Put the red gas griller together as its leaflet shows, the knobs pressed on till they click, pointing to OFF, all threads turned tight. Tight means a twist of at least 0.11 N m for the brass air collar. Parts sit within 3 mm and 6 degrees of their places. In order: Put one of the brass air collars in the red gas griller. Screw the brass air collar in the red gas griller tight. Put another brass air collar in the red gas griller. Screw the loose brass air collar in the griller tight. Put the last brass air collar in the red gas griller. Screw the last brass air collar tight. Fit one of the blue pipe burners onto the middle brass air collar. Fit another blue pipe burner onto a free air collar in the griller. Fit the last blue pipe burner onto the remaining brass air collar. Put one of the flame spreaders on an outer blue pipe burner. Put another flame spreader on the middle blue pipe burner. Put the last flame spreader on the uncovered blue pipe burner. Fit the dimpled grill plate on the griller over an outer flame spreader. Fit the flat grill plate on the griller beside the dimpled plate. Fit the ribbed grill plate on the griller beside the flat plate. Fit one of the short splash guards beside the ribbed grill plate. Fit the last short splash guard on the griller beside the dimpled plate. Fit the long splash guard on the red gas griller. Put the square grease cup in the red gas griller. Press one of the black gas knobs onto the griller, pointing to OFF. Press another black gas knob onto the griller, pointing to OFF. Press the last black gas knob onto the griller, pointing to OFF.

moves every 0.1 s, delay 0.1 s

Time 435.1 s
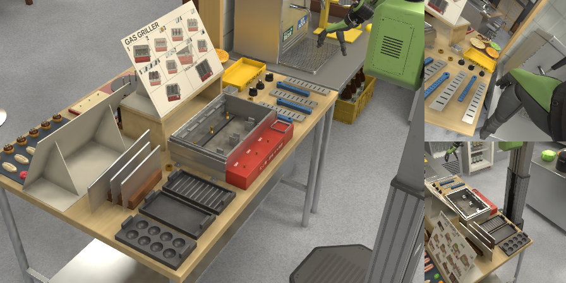C537 R620749739500600500423500564096t515488623i521606624m504606625r487607622e679640711

hold
Rm500498500
Ri498500500m500481499r500489501
Ri496500500m500456485r500458494
Ri495500500m502445462r502437467
Rm502460457r503450448
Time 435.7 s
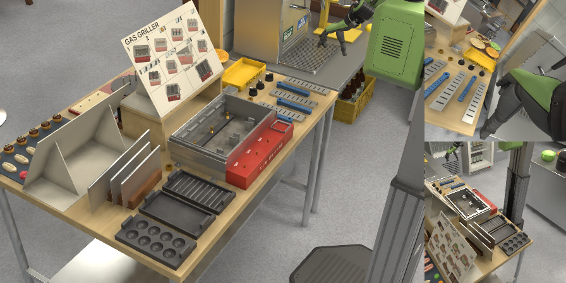C537 R620749739500600500423500564085t515488623i518605624m504571617r487576620e679640711

Ri498500500m502483470r502479458
Rr501497480
Rm500499494r500499493
Rt500501500i500499500m500500495r500500495
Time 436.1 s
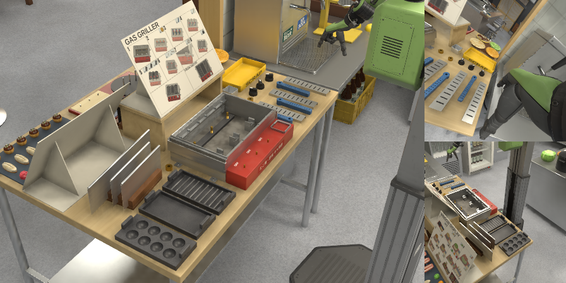C537 R620749739500600500423500564072t515488623i515605624m506543579r490540570e679640711

R503495511504503502500t500509501i500491501
R509488528509506504500t500514501i500488501
R515483539512509506500t500515501i500485501
R519482540513511506500t500513500i500486500
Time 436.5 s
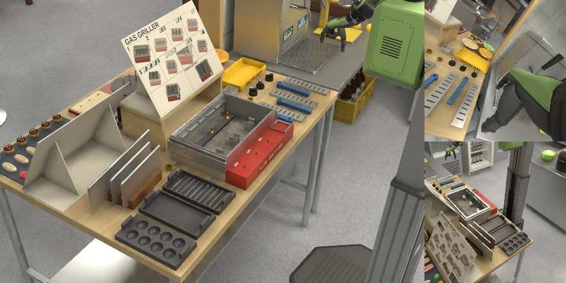C537 R622745746497600508427492568055t515499624i515594625m506543574r490540566e683641710

R521483537513512506500t500513500i500487500
R523485534513513505500t500503500i500497500
R525488530512514504500t500514499i500489499m500500499r500500499
R526490528511515504500t500503500i500496500m500501500r500501500
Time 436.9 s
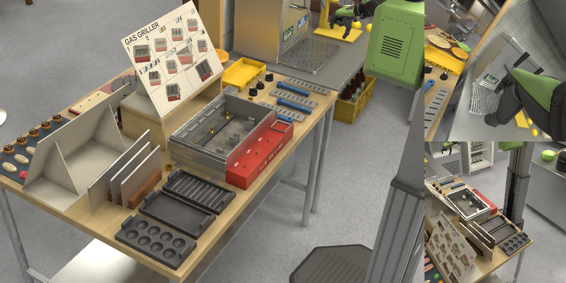C537 R631739763492596527442473577037t515511624i515582625m506543574r490540566e697649706

R527494524510515503500t500503500i500496500m500500501
R528498521509516503500t500506499i500492499m501500500r500500499
R528504516507517503500t501522496i502478495m500500497r500500497
R526509511505518502500t500505500i500496500m500500499r500499500
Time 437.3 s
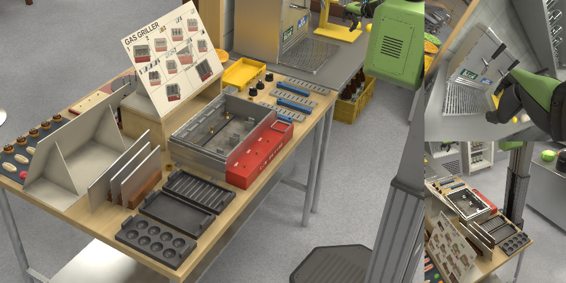C537 R643737773495591541462460583023t515520624i516571624m506544574r490540565e708663699

R522516506502518502500t500493501i499510502m500500501r500500501
R516523502499518502500m500500502r500500502
R507529497496518502500
R499535491493517501500
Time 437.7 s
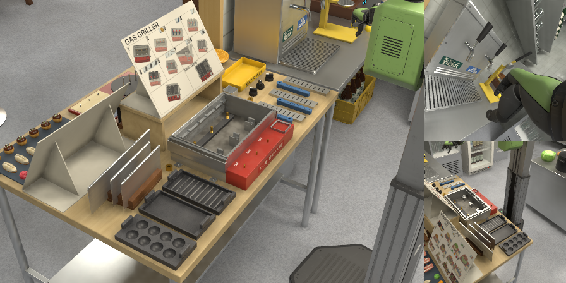C537 R652745775504590542486458590026t515519624i515575625m506544574r490540566e711685691

R490537486490514501500
R482538483489510502500
R476537481488507502500
R472535480488505502500
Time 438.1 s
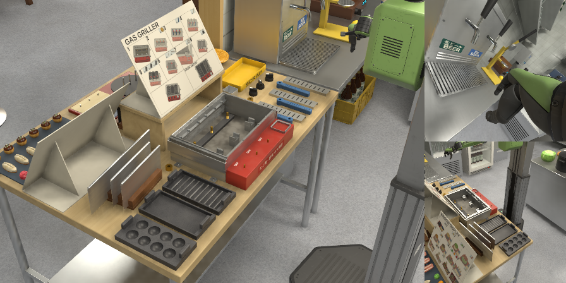C537 R647761768508596527504472596028t515517624i515576626m506544574r490540566e700710683

R469534481488503503500
R468534482489501503500
R471536484490499503500
R475540486491499503500
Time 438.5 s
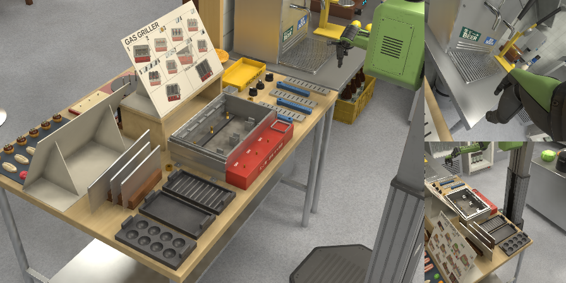C537 R634776760505599510508489599028t515517624i515576626m506544574r490540566e684723678

R484532491494499502500
R493515496497499501500
hold
hold
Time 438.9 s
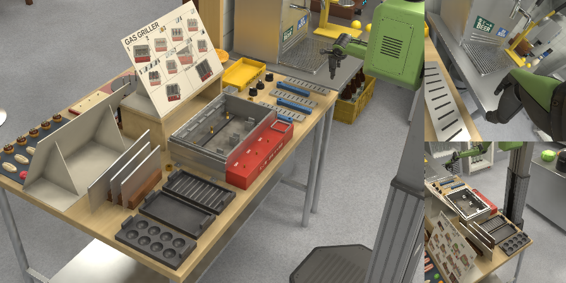C537 R628786757503600503507497600028t515517624i515576626m506544574r490540566e675728675

hold
B500500504
B500500514
R499500500 B500500529
